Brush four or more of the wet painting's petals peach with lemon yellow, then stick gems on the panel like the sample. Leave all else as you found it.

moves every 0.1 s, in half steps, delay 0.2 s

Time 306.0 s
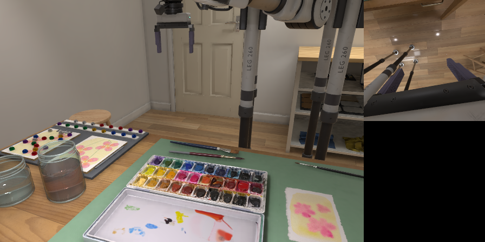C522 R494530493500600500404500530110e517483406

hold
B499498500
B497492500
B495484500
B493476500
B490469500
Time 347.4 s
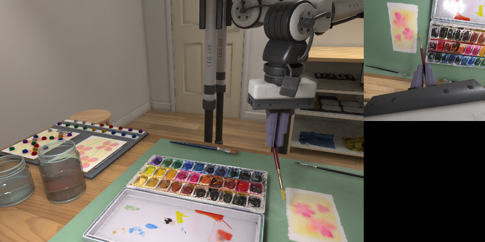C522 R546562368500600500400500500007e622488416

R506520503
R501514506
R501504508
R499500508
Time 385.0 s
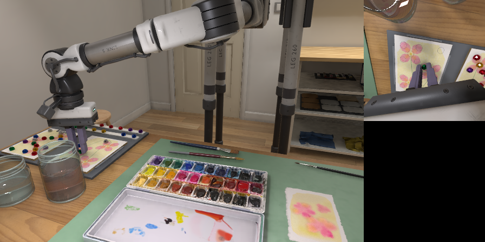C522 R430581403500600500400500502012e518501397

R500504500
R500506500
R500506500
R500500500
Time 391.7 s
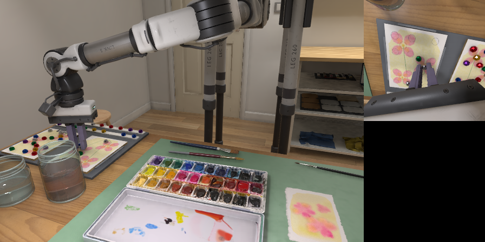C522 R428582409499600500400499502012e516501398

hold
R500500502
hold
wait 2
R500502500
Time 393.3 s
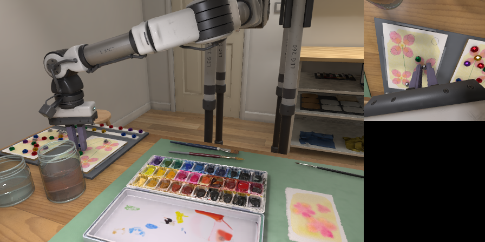C522 R428583409499600500400499502012e515502399

hold
hold
R500502500
hold
hold
R500502500500500500510
R500502500500500500508
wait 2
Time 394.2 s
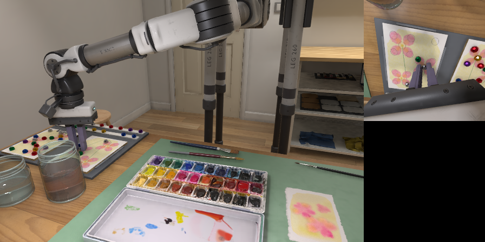C522 R428583409499600500400499502012e515502399

R500494500
R500482500
R498476512500500500503
R496480534
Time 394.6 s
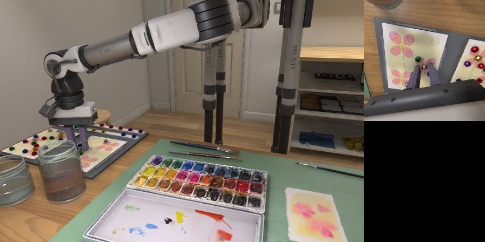C522 R428583409499600500400499502020e515502399

R492488565
R490492593
R488496609
R487498615500502498500
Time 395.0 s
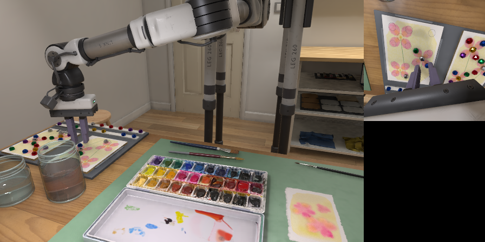C522 R427579416499600500400499502022e514500399

R485500615
R487500617
R489504603
R492512582500500500500
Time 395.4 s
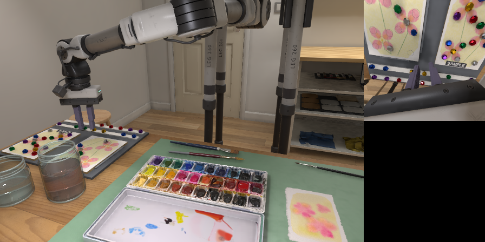C522 R424578439500600500400500503023e505499405

R493516552
R497510524
hold
hold
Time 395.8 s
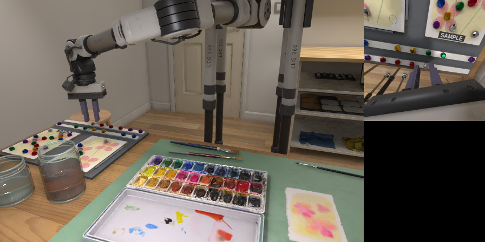C522 R422580455500600500400500502023e497500411

hold
hold
R498512500500498500500
R496520499500498500476
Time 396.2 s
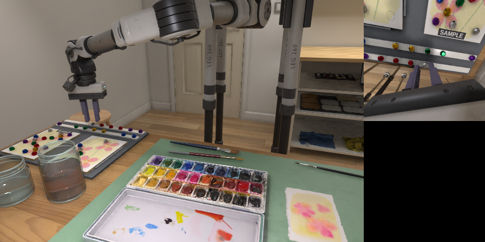C522 R422581457500600500400500502023e497500411

R498518500
hold
hold
hold
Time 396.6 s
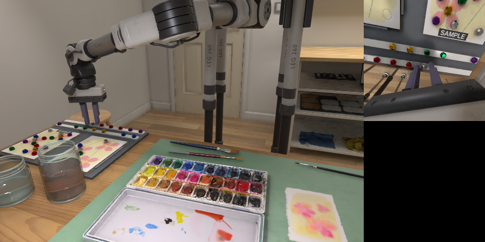C522 R422583457500600500400500502023e497502412

hold
hold
hold
R500486500
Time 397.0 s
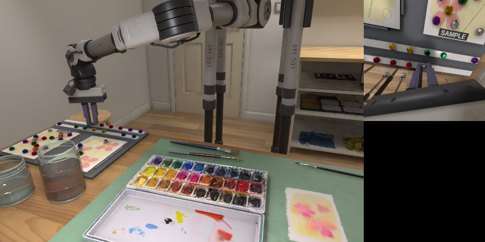C522 R422583457500600500400500502012e497502412

R500474498
R507474481
R513484459
R521492432
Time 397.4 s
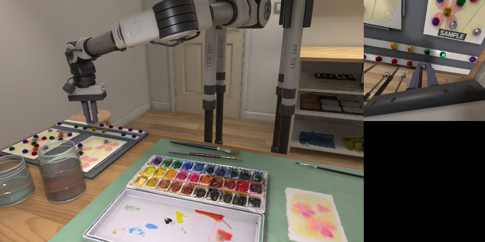C522 R422581457500600500400500502012e497500411

R527494413
R531496401
R531500403
R526506421
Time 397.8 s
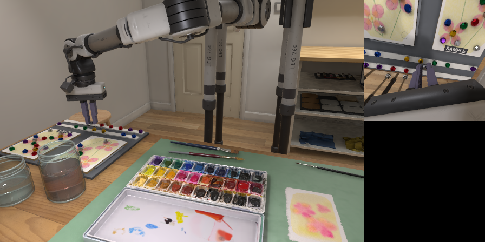C522 R426578444500600500400500502012e505498405

R520510442
R510516469
R504518488
R500514500
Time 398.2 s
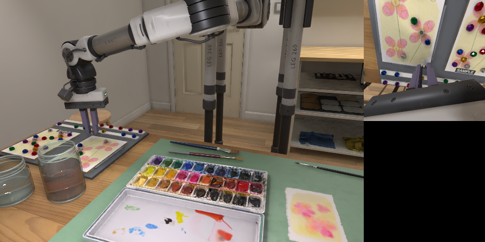C522 R431579428500600500400500502012e514498399

hold
hold
hold
hold
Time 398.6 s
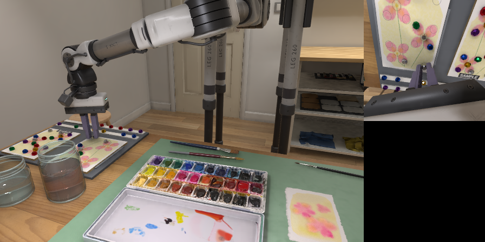C522 R432582426500600500400500502012e514499399

R500502500
R500504500
R500506498
R500506498
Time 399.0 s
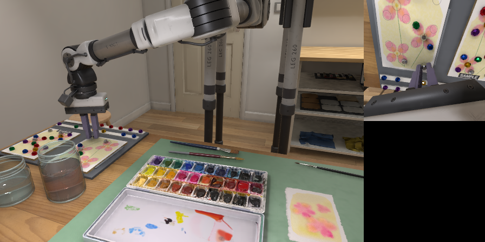C522 R432582426500600500400500502012e514499399

R500506500
hold
R500500500
hold
hold
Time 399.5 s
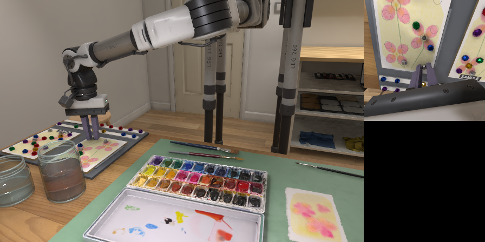C522 R432583426500600500400500502012e514500399

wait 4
R500502500
hold
hold
R500502500500500500510
R500502500500500500508
hold
hold
hold
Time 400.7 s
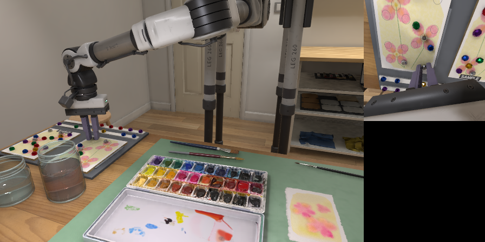C522 R432583426500600500400500502012e514500399

hold
R500492500
R500480500
R497476510500500500503
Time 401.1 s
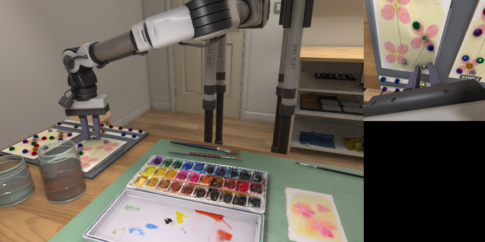C522 R432583426500600500400500502020e514500399

R492482527
R487490551
R481492570
R480500574
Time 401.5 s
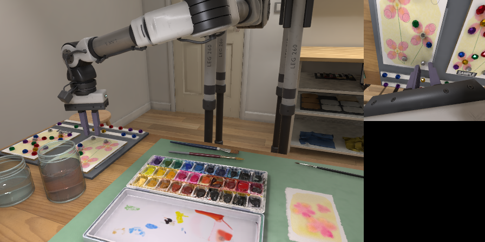C522 R431579428500600500400500502020e514498399

R484510562
R491516541
hold
hold
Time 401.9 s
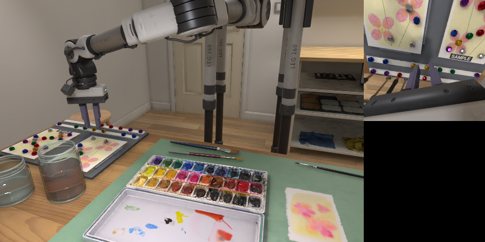C522 R428579441500600500400500502023e506499404

hold
hold
R498500500
hold
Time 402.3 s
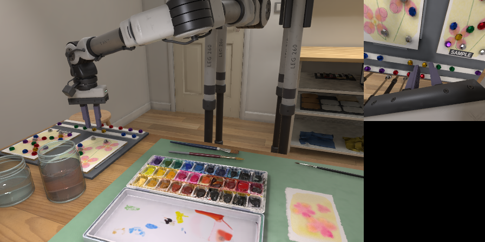C522 R427581444500600500400500502023e505499405

R500500500
hold
R500506500
R498516500498502502500
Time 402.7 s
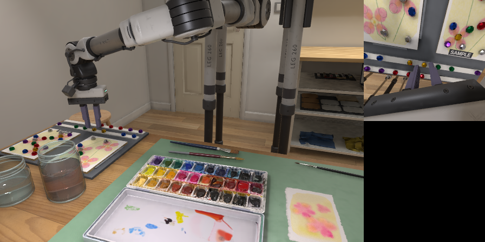C522 R427581444500600500400500502023e505499405

R500518500498502502476
R500512500
hold
hold
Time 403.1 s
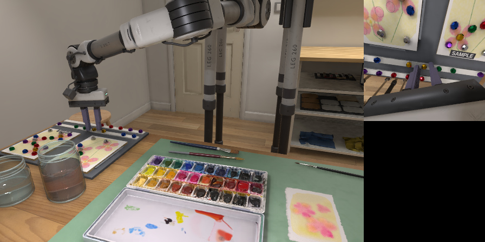C522 R427583444499600499400499503023e505500405

hold
hold
hold
hold
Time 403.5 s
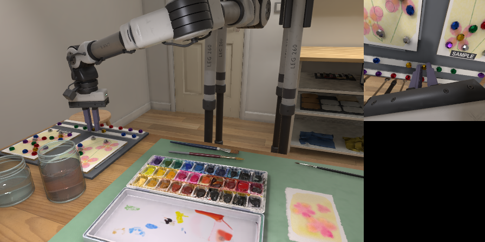C522 R427584444499600499400499502012e505500405

R500486500
R502474496
R512474481
R525484459
R541492433
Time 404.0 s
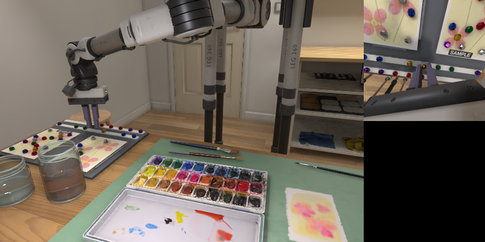C522 R427581444499600499400499503012e505499405

R554494412
R561498403
R559500405
R548506424
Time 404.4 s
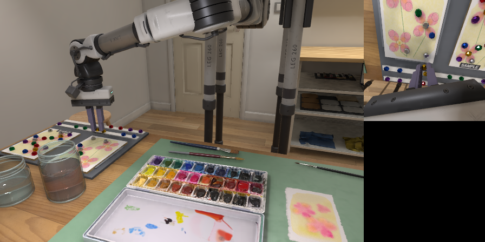C522 R434578432499600499400499503012e515497398

R535510444
R518516470
R505518489
R500512500
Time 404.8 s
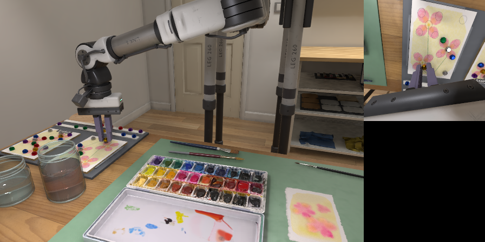C522 R445580415499600499400499502012e529496393

hold
hold
R500500500
hold
hold
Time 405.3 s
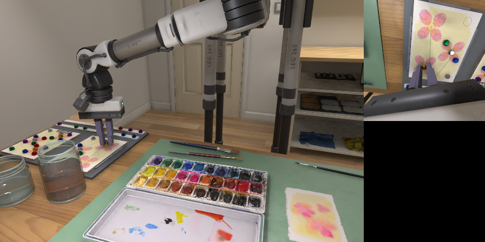C522 R445582414499600499400499503012e529497393

R500502500
R500504500
R500506500
R500506500
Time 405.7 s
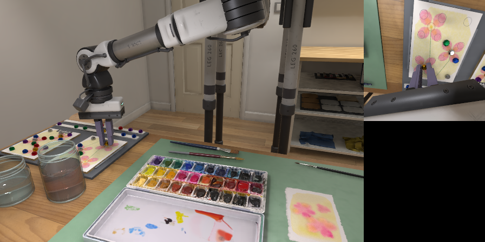C522 R445582414499600499400500502012e529497393

R500506500
R500506500
R500506500
R500500500
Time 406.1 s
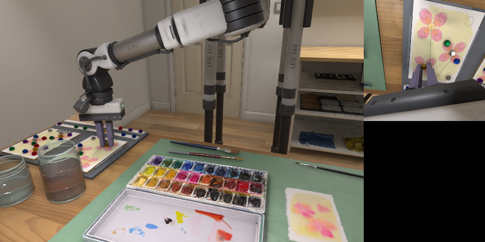C522 R445583414499600499400500502012e529498393

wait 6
R500502500
hold
hold
R500502500502500500510
R500502500502500500508
hold
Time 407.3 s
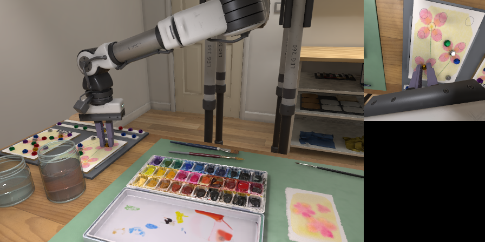C522 R445583414499600499400500502012e529498393

hold
hold
hold
R500494500
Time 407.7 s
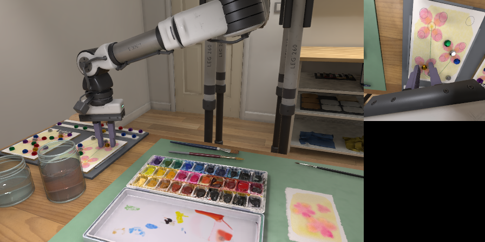C522 R445583414499600500400499503020e529498392

R500480500
R505474509500500500503
R511480526
R520488549
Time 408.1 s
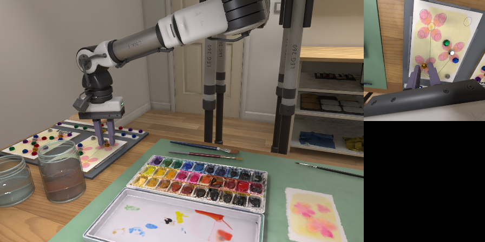C522 R445581414499600500400499502020e530497392

R529492570500498498500
R533500575
R528512564
R517514540
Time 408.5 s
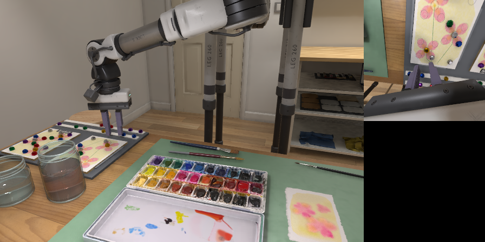C522 R450578426500600500400500502023e530494392

R508510519
hold
hold
hold
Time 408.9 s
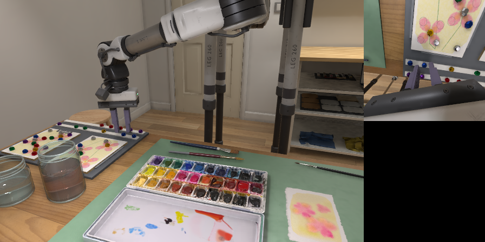C522 R453581433500600500400500502023e529495393

hold
R500510502
R500520502500502500476
R500518502
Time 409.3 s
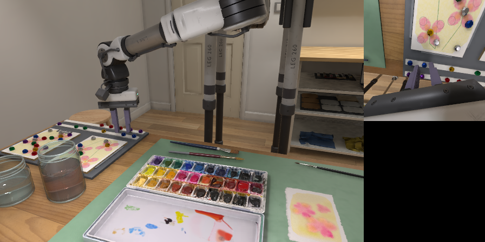C522 R453581433500600500400500502023e529495393

R500506500
hold
hold
hold
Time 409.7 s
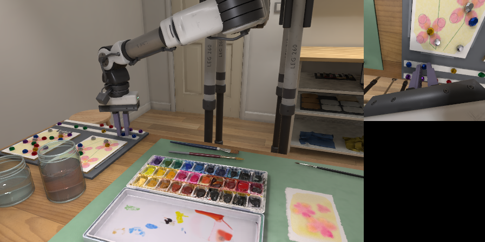C522 R453584433500600500400500503013e529497393

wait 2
R500484500
R499472496
R489472478
R477484459
R461492430
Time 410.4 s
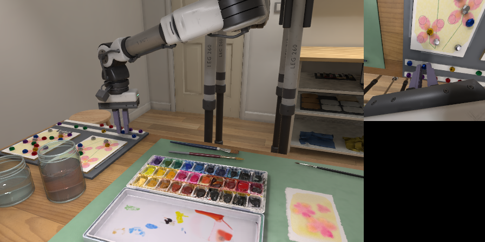C522 R453581433500600500400500503012e529495393

R451496411
R444498400
R445500398
R445500398
